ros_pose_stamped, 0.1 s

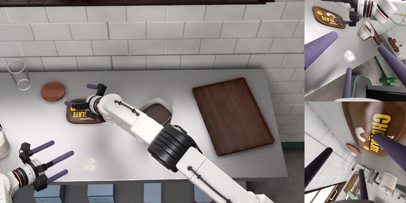R 928 -242 62, 79 -1 -62, -62 0 -79, 116. L 768 -17 117, -6 -94 -34, -59 -25 77, 116. Camera 81 265 1463, 38 -41 -83, -73 -69 1
right_pose: {position: {x: 0.9279, y: -0.2423, z: 0.0621}, orientation: {x: -0.635, y: 0.637, z: -0.311, w: 0.307}}
right_gripper: {position: 0.1160}
left_pose: {position: {x: 0.7680, y: -0.0173, z: 0.1172}, orientation: {x: 0.774, y: -0.269, z: 0.155, w: 0.552}}
left_gripper: {position: 0.1160}

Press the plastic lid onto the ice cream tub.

right_pose: {position: {x: 0.9268, y: -0.2424, z: 0.0474}, orientation: {x: -0.635, y: 0.637, z: -0.311, w: 0.307}}
left_pose: {position: {x: 0.7681, y: -0.0172, z: 0.1170}, orientation: {x: 0.774, y: -0.269, z: 0.154, w: 0.552}}
